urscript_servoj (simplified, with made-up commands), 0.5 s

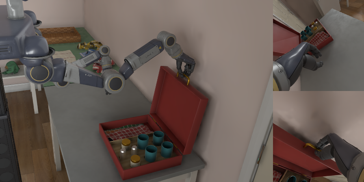R joints 3 77 -10 42 8 -76 4, 759 -187 393, 9 0 -100, 100 0 9, 0, tips 15 39 124, 24 53 126, 5 52 125, -10 41 60, -21 40 54. L joints 10 31 0 79 39 -111 -85, 477 166 167, 0 0 -100, 0 100 0, 18, tips 15 -30 124, 23 -63 125, 6 -64 125, -10 -40 66, -21 -39 60. Torso joints 684. Base. Camera 25 -1226 952, 37 80 -47, 92 -39 5
right: servoj([0.0456, 1.3391, -0.1702, 0.7244, 0.1322, -1.3194, 0.0759])
right: rq_move(255)
right: set_thumb([0.015, 0.039, 0.124])
right: set_index([0.024, 0.053, 0.126])
right: set_middle([0.005, 0.052, 0.125])
right: set_ring([-0.010, 0.041, 0.060])
right: set_little([-0.021, 0.040, 0.054])
left: servoj([0.1682, 0.5404, 0.0001, 1.3735, 0.6884, -1.9381, -1.4906])
left: rq_move(207)
left: set_thumb([0.015, -0.030, 0.124])
left: set_index([0.023, -0.063, 0.125])
left: set_middle([0.006, -0.064, 0.125])
left: set_ring([-0.010, -0.040, 0.066])
left: set_little([-0.021, -0.039, 0.060])
set_torso([0.684])
set_base([0.000, 0.000, 0.0000])

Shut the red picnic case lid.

right: servoj([0.0460, 1.3446, -0.1697, 0.7369, 0.1319, -1.3337, 0.0762])
right: set_thumb([0.016, 0.057, 0.117])
right: set_index([0.021, 0.042, 0.121])
right: set_middle([0.005, 0.043, 0.121])
right: set_ring([-0.011, 0.042, 0.056])
right: set_little([-0.021, 0.041, 0.052])
left: servoj([0.1687, 0.5373, 0.0004, 1.3779, 0.6887, -1.9389, -1.4908])
left: set_thumb([0.015, -0.031, 0.125])
